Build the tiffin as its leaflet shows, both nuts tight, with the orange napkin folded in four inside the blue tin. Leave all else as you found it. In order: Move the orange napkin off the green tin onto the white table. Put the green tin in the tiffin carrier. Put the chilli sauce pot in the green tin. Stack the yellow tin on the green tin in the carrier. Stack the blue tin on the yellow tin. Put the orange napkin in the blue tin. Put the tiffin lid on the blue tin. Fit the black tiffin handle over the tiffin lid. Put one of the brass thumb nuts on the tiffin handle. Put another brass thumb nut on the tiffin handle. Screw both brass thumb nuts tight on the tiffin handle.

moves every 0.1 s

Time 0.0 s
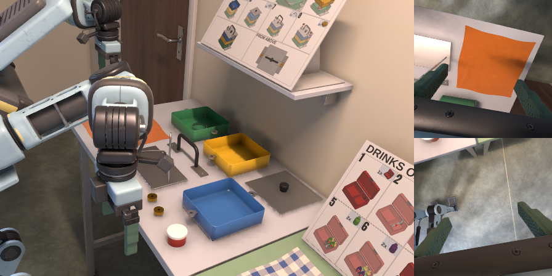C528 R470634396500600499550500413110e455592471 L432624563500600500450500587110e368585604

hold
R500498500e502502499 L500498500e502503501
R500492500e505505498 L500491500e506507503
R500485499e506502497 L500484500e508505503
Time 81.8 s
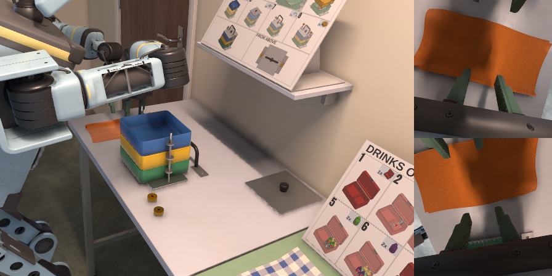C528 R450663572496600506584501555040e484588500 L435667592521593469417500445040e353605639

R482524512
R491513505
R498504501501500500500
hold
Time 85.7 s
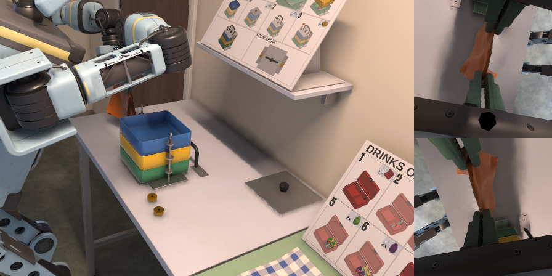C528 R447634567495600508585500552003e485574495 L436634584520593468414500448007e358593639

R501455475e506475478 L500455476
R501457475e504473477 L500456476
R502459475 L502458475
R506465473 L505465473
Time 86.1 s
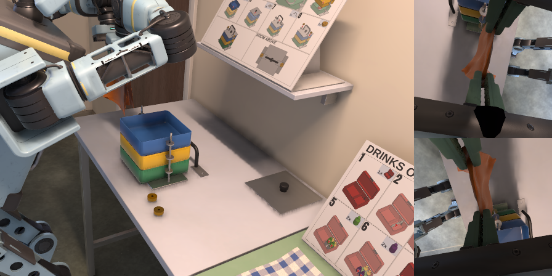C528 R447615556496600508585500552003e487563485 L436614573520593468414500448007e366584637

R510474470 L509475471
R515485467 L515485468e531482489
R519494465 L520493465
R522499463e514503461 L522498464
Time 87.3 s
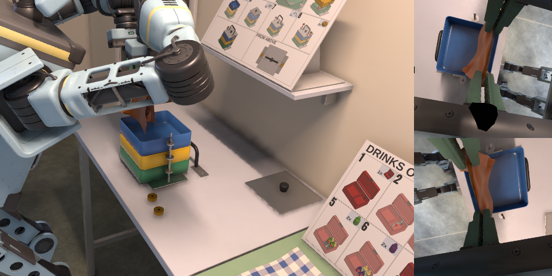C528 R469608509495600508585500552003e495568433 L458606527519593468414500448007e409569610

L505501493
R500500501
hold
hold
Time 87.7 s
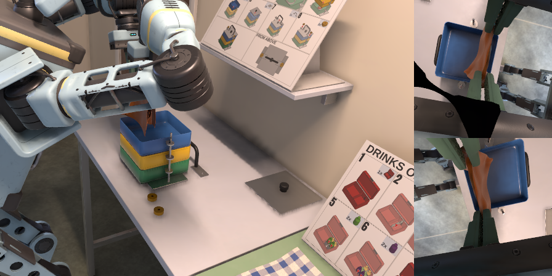C528 R470608508495600508585500552003e495569431 L459606525519593468414500448007e410569608

hold
hold
hold
hold
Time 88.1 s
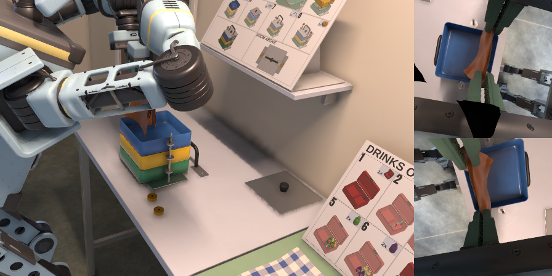C528 R470608507495600508585500552003e495569432 L459607525519593468414500448007e410569608

hold
hold
hold
hold
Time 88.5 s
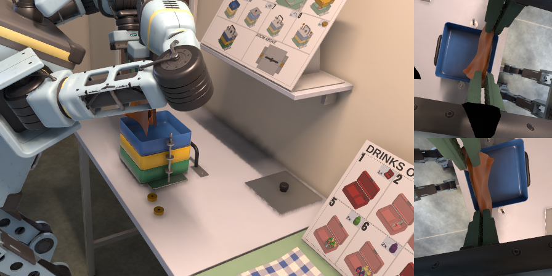C528 R470608507495600508585500552003e495569432 L459607525519593468414500448007e410569608

hold
hold
hold
hold
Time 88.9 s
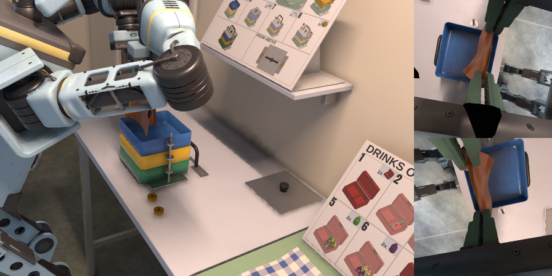C528 R470608507495600508585500552003e495569432 L459607525519593468414500448007e410569608

hold
R491499493496500506500 L490499494496500506500
R481499486492500512500 L481499488492500512500
R477499484490500515500 L478499485490500515500
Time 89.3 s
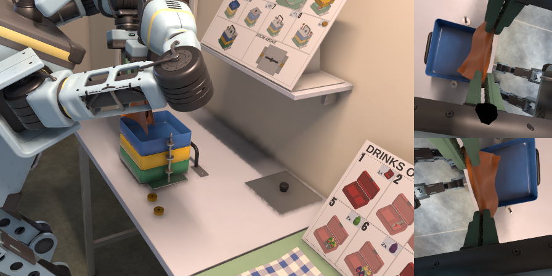C528 R466608505486599503585510552003e495569432 L455606522511592463415489449007e411571608

R477500484489500515500 L478499485490500515500
R479502485490500514500 L479502486491500514500
R481507487492500512500e502507499 L481507488492500512500
R488517492495500508500e502508498 L488517492495500508500
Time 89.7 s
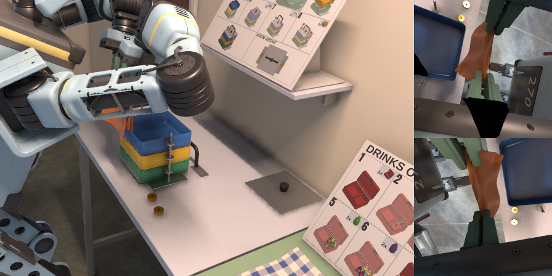C528 R457609499466593490580534549003e496572432 L446608517492587451420465452007e413577609

R495526496 L495526497
R501530500 L501530501
R506528503500500499500 L505529504501500499500
R513522508502500496500 L512522509502500496500
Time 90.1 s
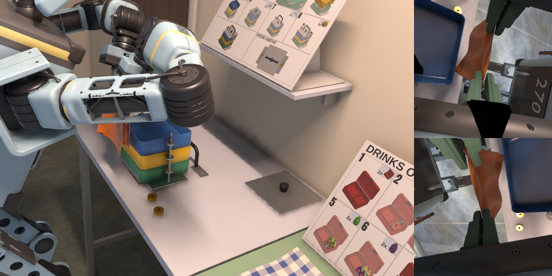C528 R456621499464592489579537548003e498578432 L446619516490586450421463452007e413584610

R520517513504500494500 L519516514504500494500e498500502
R524514516504500493500 L523513517505500494500
R526512517504500493500 L525512517505500493500
R526513517505500493500e501501504 L525514517505500493500
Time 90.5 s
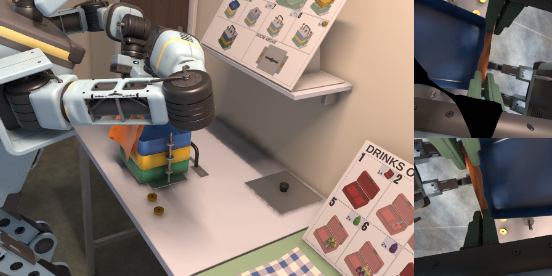C528 R466627505472596494582527550003e499581434 L455626522499589455418473450007e413585611

R525515516506500492500 L525515517505500492500
R524516515505500491500 L524516517506500492500
R524517516505500492500 L523517517506500492500
R523517515505500493500 L522517516505500493500
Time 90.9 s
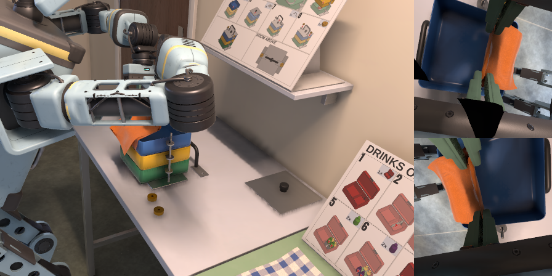C528 R477634511483599501584514552003e499583435 L466633529509592461415487449007e413587611

R523518514504501493500 L522518515504500494500
R522518513503500494500 L521518514504500495500
R521518513503500495500 L519519514503500496500
R520518513503500496500e501504506 L519518514503500496500
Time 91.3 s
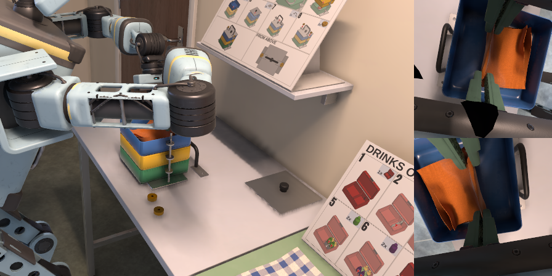C528 R486642517492599505585504552003e500587438 L475641534516593466414496448007e414591610

R518518512502500496500 L517517513503500496500
R512510507502500497500 L511510508
hold
L501500501
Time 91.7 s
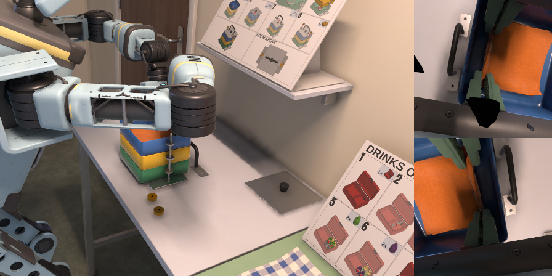C528 R491647520495600508585500552003e500588439 L480646537519593467414500448007e414594610

hold
R501500500500501500519 L500499501500500500515
L500499501
hold
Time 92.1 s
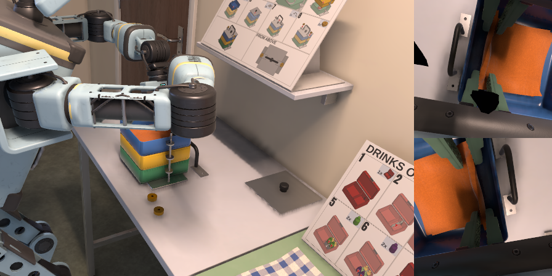C528 R491648519495600508586500552018e500588439 L480646537519593467414500448022e414594610

hold
R500497500 L500497500
R500489500 L500489500
R500479500 L500478499
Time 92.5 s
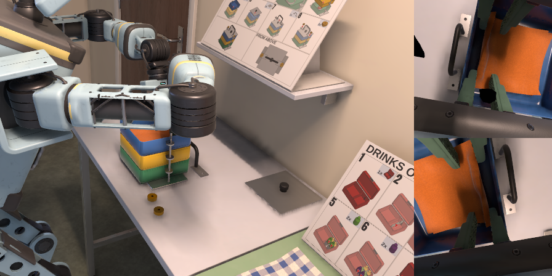C528 R491646519495600508586500551022e500587439 L480644537519593468414500448022e414593610

R500470500 L500469499e499479499
R500468499500500500505 L500465501501498500500e498476499
R504473495 L500466508501492500500
R511483489499500500519 L499473517501485501505
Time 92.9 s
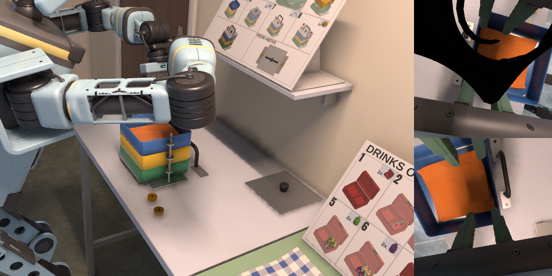C528 R492633518495600508586500551027e500582438 L480630539521593469417500444022e413584610

R521495478 L498481528502476502500
R531505468500500500515 L496487537502468503504
R537512461 L496491541502464504500
R537514461e492509465 L495493542502463504505
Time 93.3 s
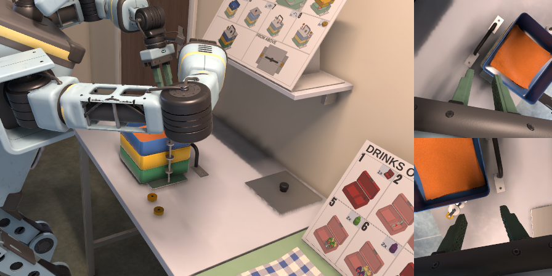C528 R503634505495600508586500551056e497585425 L479624553528595483449499414032e407576615

R530512469e493505475 L494495542502463504500
R520508479 L494496542501463504500
R510504489 L494496542500463505500e490489504
L493496542500463505500e490488503
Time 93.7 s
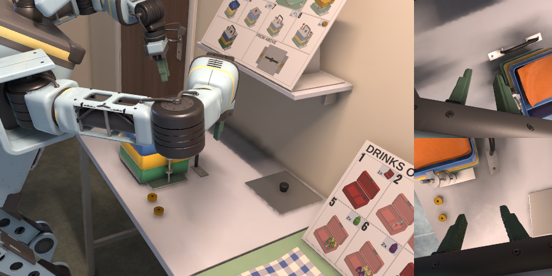C528 R512638495495600508586500552056e494587417 L477622572526597500503499400037e401571618

L493497539499464504500
L494497535499467503500
L495496528499474503500
L496498519499482502500
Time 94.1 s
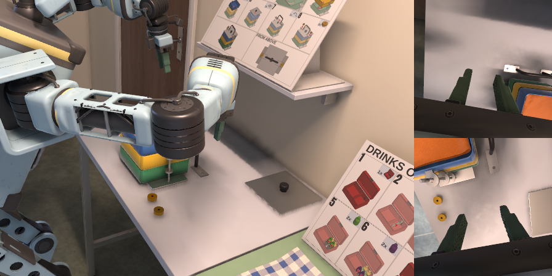C528 R512638495495600508586500551056e494587417 L475620587518598509549499413037e398569620

L498500510500491501500
hold
hold
hold
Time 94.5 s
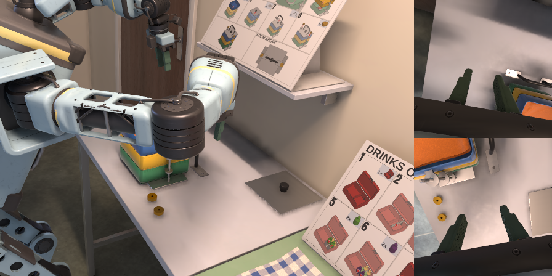C528 R512638495495600508586500551056e494587417 L475620590516598511556500417037e397569620

R500503500e501508501 L500503499
R500510500e503525502 L500510500e504519504
R500519500e504540503 L501519500499500501500e506534506
R500525500499500501500e504547503 L501525500e506541507
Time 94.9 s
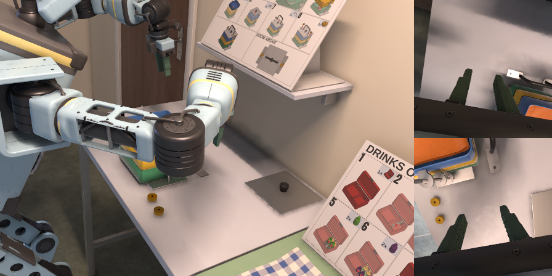C528 R512644495495600507586501551056e495597417 L475627590515598510556500417037e399576621

R500526500e503546503 L500526500e505539506
R500521500e502538502 L500521500e504532505
R500518500e502533502 L500518500e503528503
R500518500e502534502 L500518500e504530503
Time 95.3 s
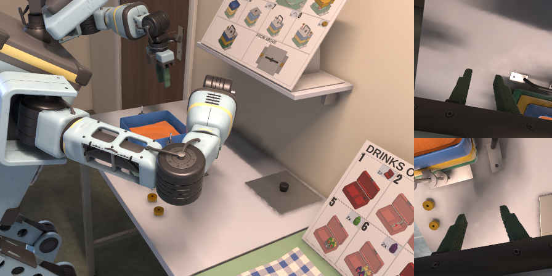C528 R512653495494600507586501552056e497614419 L475636590516598510556499417037e401592624

R500520500501500500500e501537503 L500520500e504533503
R500520500e501536503 L500519500e504532503
R500515500500500499500e502533505 L500514500501500499500e504529502
Re501527506 Le505522502
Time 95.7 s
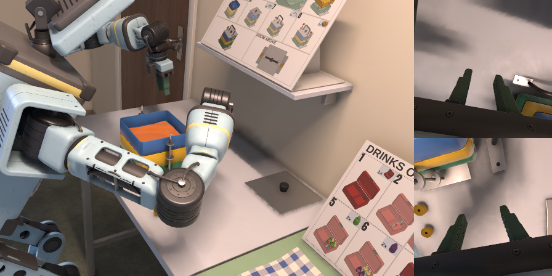C528 R512661495495600507586501552056e497630420 L475643590516598510556500417037e402606625

hold
L500499500
R500501500
hold
hold
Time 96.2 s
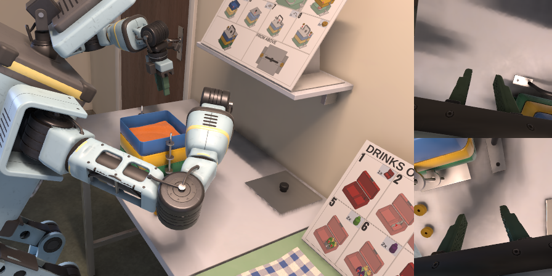C528 R512660495495600507586500552056e497633421 L475643590516598511556500417037e403608625

R507501501501505501500
R516502503502512501500e500495497
R528503505504520502500e501493499
R539503507505528502500e501497501
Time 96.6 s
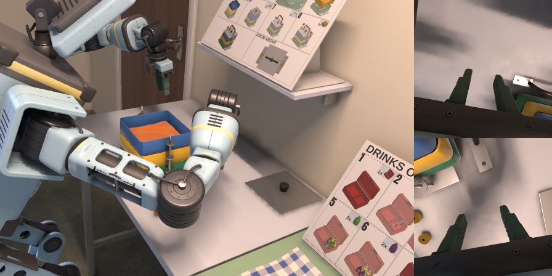C528 R519661496495599511593500536056e498631421 L475643590516598511556500417037e403608625

R547504508506534502500
R551504508507536501500
R552504508507537499500
R552504508507537498500
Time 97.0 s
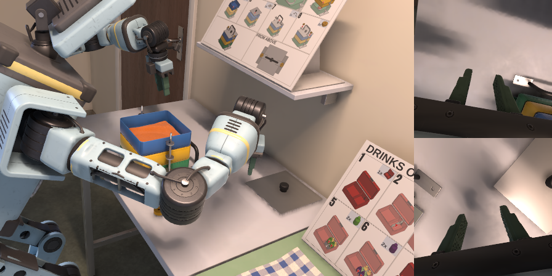C528 R541663498503598522599501484056e499632425 L475643590516598511556500417037e403608625

R553503508507537498500
R554503508507538497500
R552504507506536496500
R548504506505533495500
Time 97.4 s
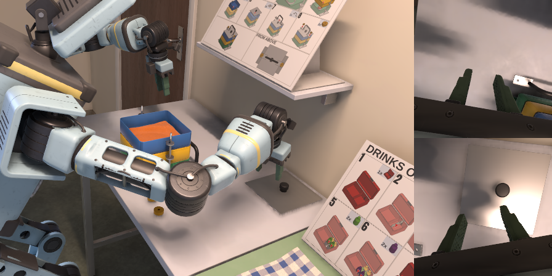C528 R563664501520595525576501435056e501633434 L475643590516598511556500417037e403608625

R539502505503527496500
R528501503502520497500
R515501502501511497500
R505500501
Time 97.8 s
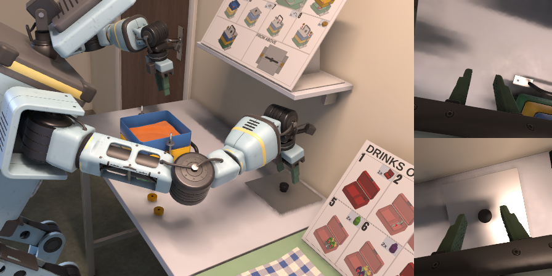C528 R576665501531593520552500415056e503632441 L475643590516598511556500417037e403608625

hold
R500500500500500500500
hold
hold
R499505500
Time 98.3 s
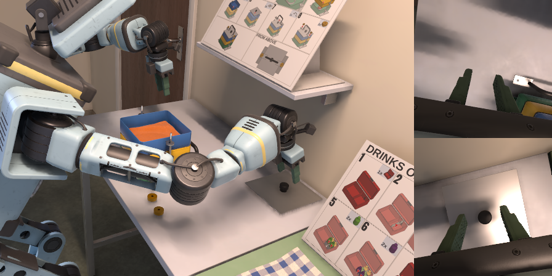C528 R576665501532593520552500415056e503632442 L475643590516598511556500417037e403608625

R497512499
R497517499499501500500
R498518499
R499518500
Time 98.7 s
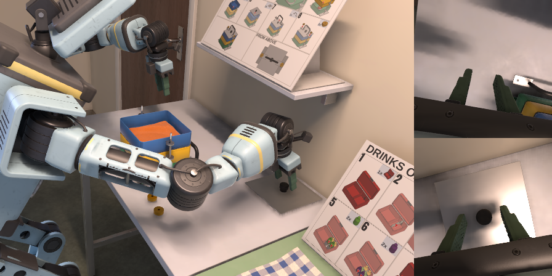C528 R575672501532593519551499414056e502635440 L475643590516598511556500417037e403608625

R499518500500500500460
R500513500500500500460
R500505500500500500460
R500500500500500500465
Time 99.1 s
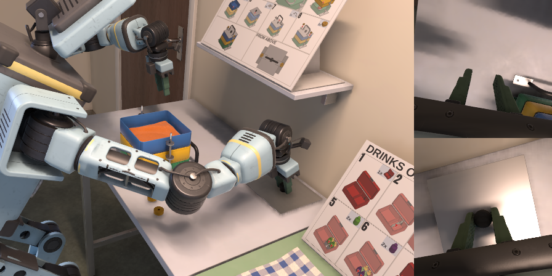C528 R575677501532593518551499414027e501638440 L475643590516598511556500417037e403608625

hold
R499492500
R499481500
R488472497
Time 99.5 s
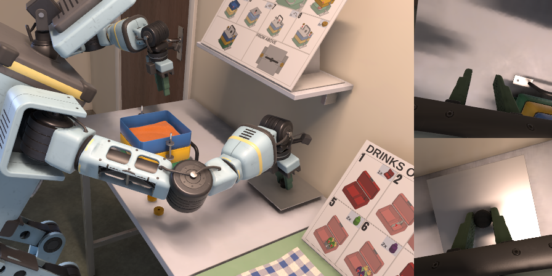C528 R574671501532593519551499414027e502636440 L475643590516598511556500417037e403608625

R473468494500498500500
R461467492
R453468493501498500500e496493471
R450468495500498501500e496491475
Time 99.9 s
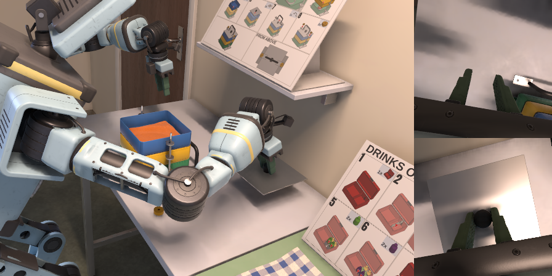C528 R557658499532593520554499416027e500634429 L475643590516598511556500417037e403608625

R452465498500498501500e498489484
R455462501500498501500e500488492
R456460503500498501500
R454461506e503482503
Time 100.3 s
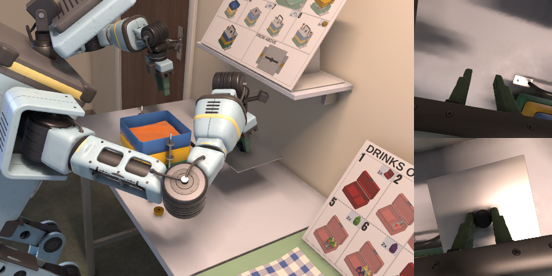C528 R537641500531593521556500417027e500629425 L475643590516598511556500417037e403608625

R453464510e503471501
R451469512e503463502
R448473514e502461504
R446480516500501500500e502465511
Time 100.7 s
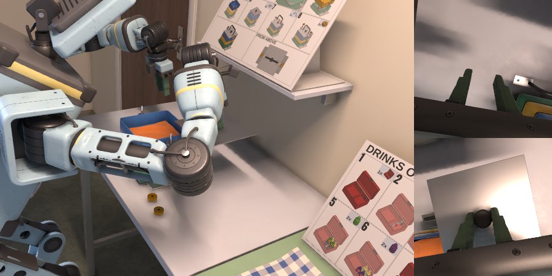C528 R516629506532593520555499417027e501615426 L475643590516598511556500417037e403608625

R445486518501502500500e501467515 Le500499500
R444494518500502501500e500467520
R444499519500502501500e500470525
R445505519e501479531
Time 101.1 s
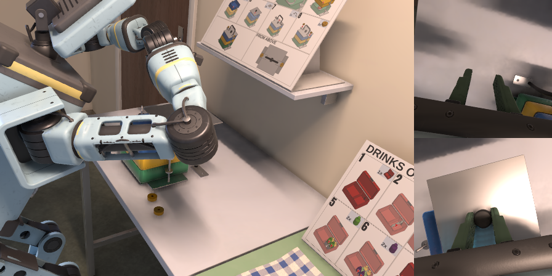C528 R493627515533592520553500415027e501601435 L475643590516598511556500417037e403608625

R447510518500501501500e499479533
R456512515500501501500e497480530
R468511511e498488523
R482507507
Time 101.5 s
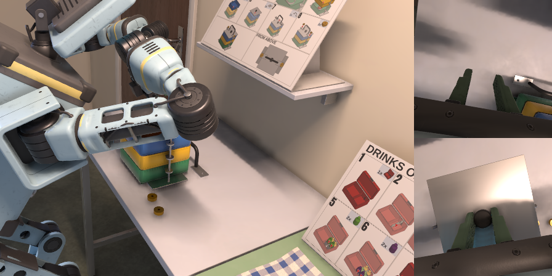C528 R476632522532593519552500414027e501593448 L475643590516598511556500417037e403608625

R493502503
hold
hold
R501507500
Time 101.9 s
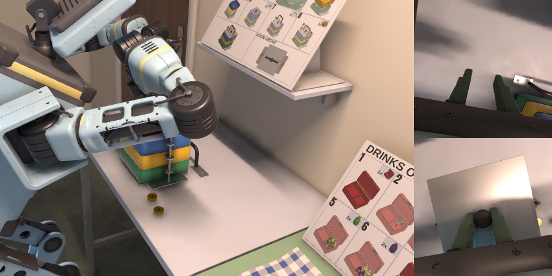C528 R475632522532593520552500414027e501593450 L475643590516598511556500417037e403608625

R502514501
R502515501
R501512500
R500510500
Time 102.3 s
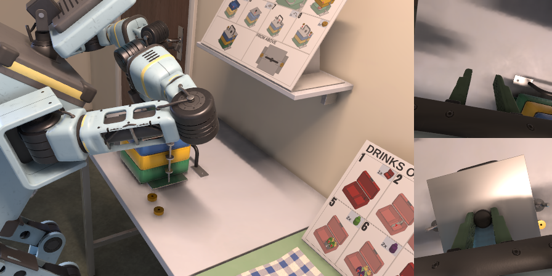C528 R476638522532593519552500414027e502597450 L475643590516598511556500417037e403608625

R500508500
R500505500
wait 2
R500500500
R500497500
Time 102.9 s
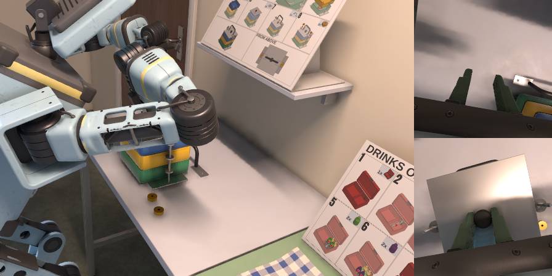C528 R476639523532593520552500414027e502598450 L475643590516598511556500417037e403608625

R499497500499500501500
hold
R499501500
R500503500
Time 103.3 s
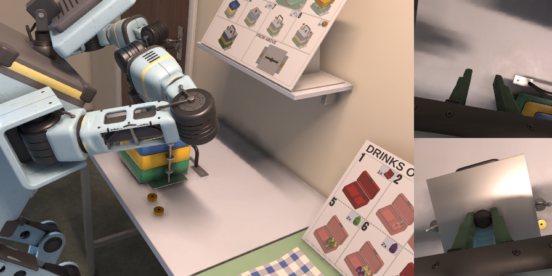C528 R476639523531593519552500414027e502597450 L475643590516598511556500417037e403608625

R500504500
R500503500
hold
hold
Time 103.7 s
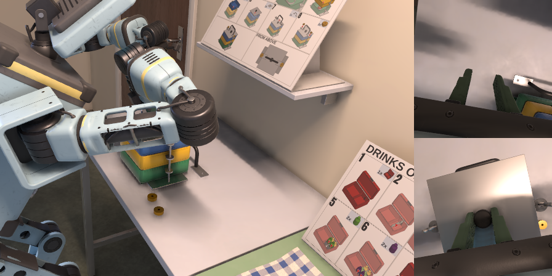C528 R476640523532593519552500414027e502598450 L475643590516598511556500417037e403608625

R500503500500500501518
hold
hold
hold
R500497499
